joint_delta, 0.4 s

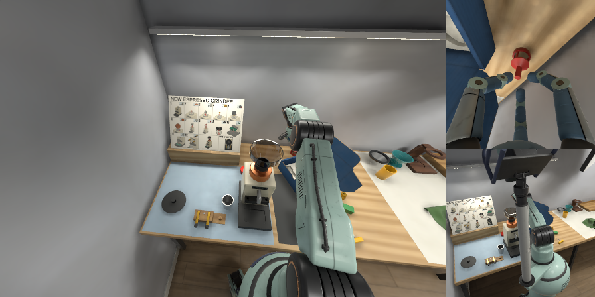R joints 30 65 44 -25 60 7, 564 -450 906, -9 -41 -91, 91 -40 9, 29, tips 0 -23 146, 20 11 147, -20 11 147. Torso joints 304. Base. Camera 47 187 1557, 66 -20 -72, -29 -96 0

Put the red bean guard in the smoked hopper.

R509510502499481499501t500500500i500500499m500500499 B500500500
